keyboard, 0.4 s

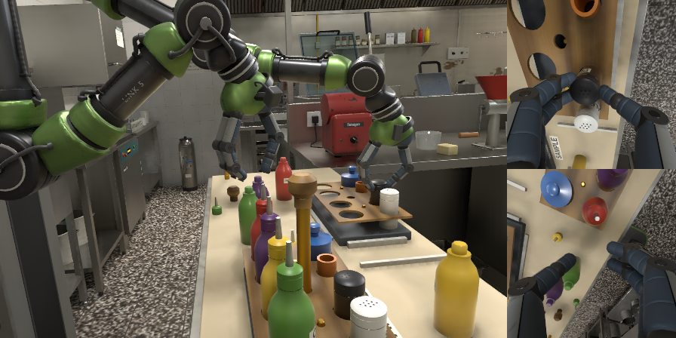R -10 131 573, 0 100 0, -82 0 -57, 38, tips 0 -28 145, 12 27 147, -12 26 146. L 270 226 759, -14 99 0, 99 14 -1, 24, tips 0 15 141, 12 -26 147, -12 -26 147. Base. Camera 1238, -1 23 97, 100 5 0

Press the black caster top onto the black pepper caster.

L> f1 x15
